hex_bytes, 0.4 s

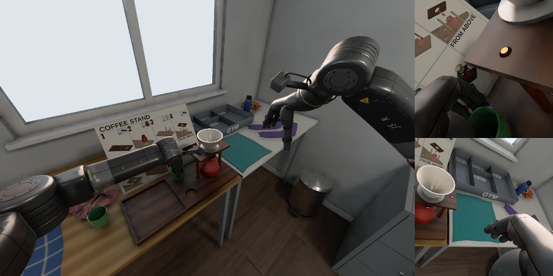R 201 237 379, 0 100 0, -14 0 99, 96, tips 15 -12 123, 21 106 124, 4 106 125, -13 107 122, -28 104 102. L -120 498 487, 0 100 0, 15 0 -99, 50, tips 14 -11 124, 21 -76 125, 4 -77 125, -12 -71 122, -28 -72 109. Base. Camera 1351, 1 55 83, 100 -1 0

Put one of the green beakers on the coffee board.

8008008008008008000008008008008008008008008008008008008008008008007F9802856800800800A31800800800800800800800800800800800800800800800800800800
